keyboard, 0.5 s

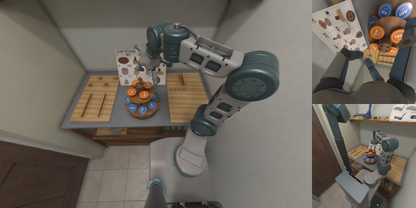R -60 386 494, -29 84 45, -85 -1 -52, 12, tips 0 -15 157, 124 0 138, 0 16 157, -124 0 139. Base. Camera 730, 0 84 54, 100 0 0

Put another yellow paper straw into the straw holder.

> d91 f52 w48 i1 q7 l1
